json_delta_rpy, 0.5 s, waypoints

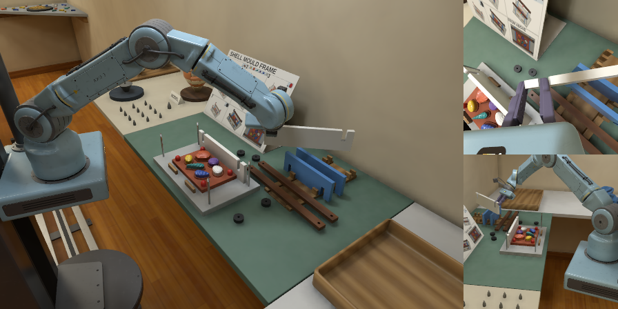R 694 -168 175, 35 66 -67, 88 -47 0, 21. Base. Camera 265 -962 657, 29 78 -55, 94 -35 0

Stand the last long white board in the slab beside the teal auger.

{"arm": {"position": {"x": -85.7, "y": -19.5, "z": 0.0}, "rotation": {"roll": -0.2, "pitch": 0.0, "yaw": 45.8}, "grip": 0.01}, "base": {"forward": -0.1, "left": 0.5, "turn_left": 0.0}}
